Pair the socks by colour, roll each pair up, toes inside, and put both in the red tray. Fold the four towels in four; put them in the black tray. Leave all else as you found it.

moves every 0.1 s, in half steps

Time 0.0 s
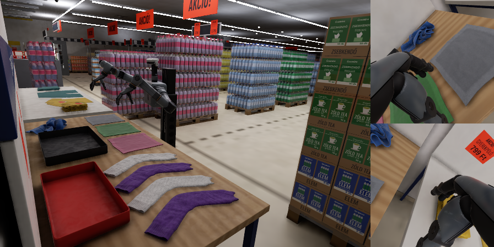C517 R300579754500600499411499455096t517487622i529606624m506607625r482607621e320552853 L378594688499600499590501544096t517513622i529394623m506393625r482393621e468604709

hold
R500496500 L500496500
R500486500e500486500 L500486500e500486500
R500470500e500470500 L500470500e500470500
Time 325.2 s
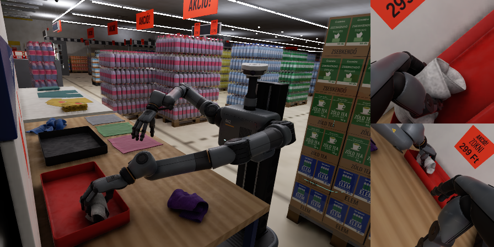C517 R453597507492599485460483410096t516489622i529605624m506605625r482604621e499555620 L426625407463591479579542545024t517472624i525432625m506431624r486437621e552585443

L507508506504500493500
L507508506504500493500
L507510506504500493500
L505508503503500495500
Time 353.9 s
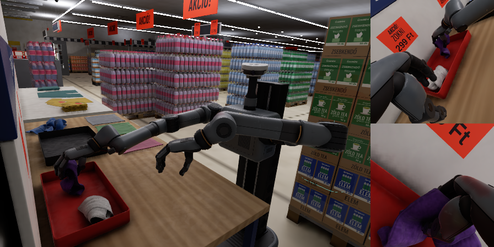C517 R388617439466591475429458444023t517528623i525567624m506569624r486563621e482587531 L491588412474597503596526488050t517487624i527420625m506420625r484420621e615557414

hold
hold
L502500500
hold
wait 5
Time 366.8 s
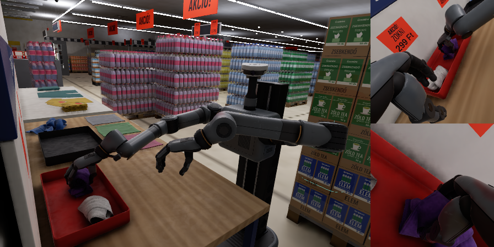C517 R398626441477597487416474452041t517518624i526576625m506576624r485576621e481589534 L491588413474596503596526488050t517487624i527420625m506420625r484420621e615557414

R498496498t500498500i500501500m500501500r500502500
R496496497t500493500i501506500m500506500r499506500
R496496497t500498500i500502500m500502500r500501500
R498496498500500502500t500493500i501507500m500507500r499507500
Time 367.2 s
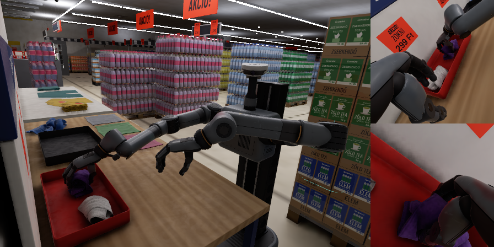C517 R397625440478597487416474452052t517513624i527581625m506581624r484581621e482589532 L491588413474596503596526488050t517487624i527420625m506420625r484420621e615557414

R498494500t500498500i500501500m500502500r500501500
R498494500t500493500i501506500m500506500r499506500
R500492500498500502500t500498500i500502500m500502500r500501500
R500486500t500493500i501507500m500507500r499507500
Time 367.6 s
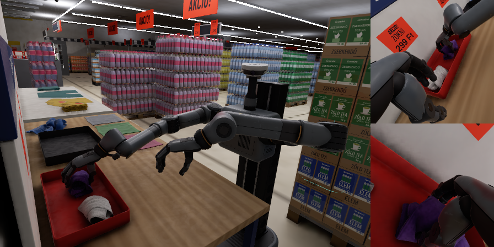C517 R397624440476596487417473452062t517507624i527586625m506586624r484586621e481588533 L491588412474596503596526488050t517487624i527420625m506420625r484420621e615557414

R500480502499500504500t500498500i500502500m500502500r500502500
R502470502499500506500t500493500i501507500m500507500r499507500
R502462502497500505500t500498500i500502500m500502500r500502500
R502456502497500504500t500495500i500505500m500505500r500505500
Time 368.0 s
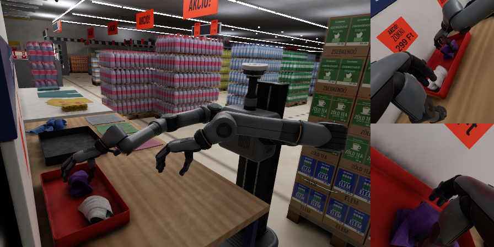C517 R397618440473595485418469452073t516502624i528591625m506592625r483591622e480587535 L491588413474596503596526488050t517487624i527420625m506420625r484420621e615557414

R500454502497500504500
R500456502497500504500t500497500i500503500m500503500r500504499
R501458504t501500500i500501500m500501500r500501499e494480509
R502462509500500502500e491482512
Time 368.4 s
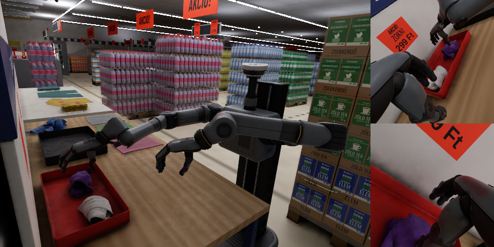C517 R397608441471594484418467453078t516499624i528594625m506594625r483595621e478583537 L491588412474596503596526488050t517487624i527420625m506420625r484420621e615557414

R505466513t500502500i500498500m500498500r500498500e489484522
R508468522500498498500t500503500
R510468531t500501500m500498500r500497500
R514468542500496498500t500502500i500499500
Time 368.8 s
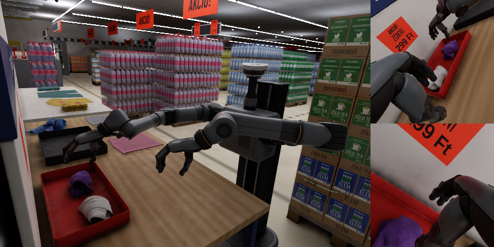C517 R399601445471594484419467452074t517502624i528592625m506593625r483593621e475580544 L491588412474596503596526488050t517487624i527420625m506420625r484420621e615557414

R516468550503494496500t500506500i500496500m500498500r500497500
R518470559503494495500t499500500i500499500m500499500
R523470566503496495500t500504500i500497500m500498500r500497500
R525472575503494495500t500501500i500498500m500498500
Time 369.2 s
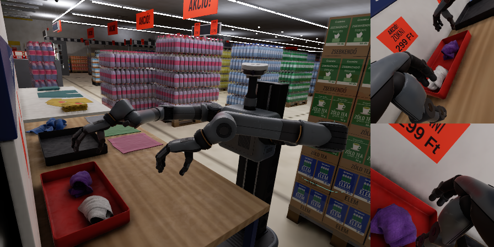C517 R403594458474595484420469449070t517504624i528590625m506591625r484590621e472579559 L491588412474596503596526488050t517487624i527420625m506420625r484420621e615557414

R527470579503492495500i500498500m500499500r500497500
R527472585506492493500t500506500i500496500m500498500e501480584
R528472590506494491500t500503500m500495500r500497500e507474585
R532472594506492491500i500498500m500498500e514472589
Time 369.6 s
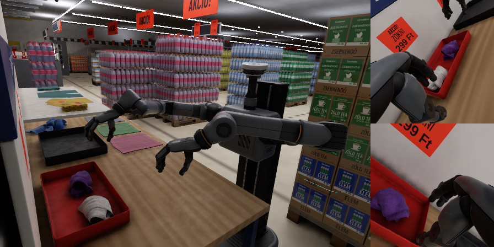C517 R409588476479597486422474444062t517509624i527586625m506588625r484587621e472575578 L491588413474596503596526488050t517487624i527420625m506420625r484420621e615556414

R530478590506492491500i500499500m500498500
R519486555504494493500t500501500i500499500
R507494518t500506500i500496500m500498500
R500500500t500501500i500499500m500499500
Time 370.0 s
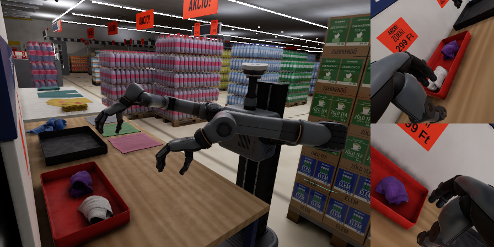C517 R414585489483598487423479440059t517510624i527584625m506586625r484585621e475572590 L491587413474596503596526488050t517487624i527420625m506420625r484420621e615557414

Rt500498500m500499500
hold
R500494502i500501500 L500494502e500488502
R500484500e500482500 L500484502e500480502
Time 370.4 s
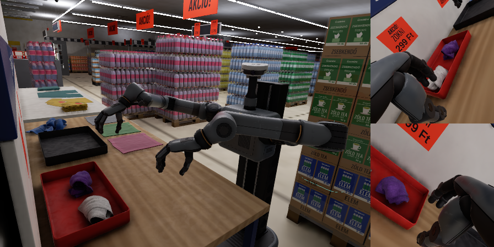C517 R413584489484598487423479440059t517509624i527584625m506586625r484585621e475571589 L491587413474596503596526488050t517487624i527420625m506420625r484420621e615556414

R500474500e500472500 L500472500e500474500
R500464500e500464500 L502464498e500466500
R502456500e498460498 L502456500e500462500
R500450502e499458496 L500450500e500460500
